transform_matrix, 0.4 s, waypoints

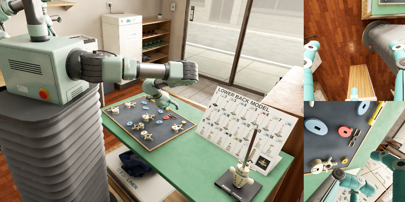R 484 -409 111, 51 -36 -78, 64 -44 63, 63, tips 0 28 102, 39 23 147, -39 23 147. L 345 294 454, 0 0 -100, 0 -100 0, 142, tips 0 82 147, 71 -41 147, -71 -41 147. Base. Camera -592 -663 778, 82 28 -49, 34 -94 3
right matrix: 0.568 0.645 0.512 0.484 0.823 -0.439 -0.361 -0.409 -0.008 0.626 -0.780 0.111; gripper: 0.063; thumb: 0.000 0.028 0.102; index: 0.039 0.023 0.147; middle: -0.039 0.023 0.147
left matrix: 1.000 0.001 -0.002 0.345 0.001 -1.000 -0.001 0.294 -0.002 0.001 -1.000 0.454; gripper: 0.142; thumb: 0.000 0.082 0.147; index: 0.071 -0.041 0.147; middle: -0.071 -0.041 0.147
base: 0.000 0.000 0.000

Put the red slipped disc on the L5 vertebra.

right matrix: 0.570 0.637 0.519 0.499 0.821 -0.442 -0.360 -0.373 0.000 0.631 -0.776 0.055; middle: -0.040 0.023 0.147
left matrix: 1.000 0.000 -0.002 0.344 0.000 -1.000 -0.001 0.294 -0.002 0.001 -1.000 0.454
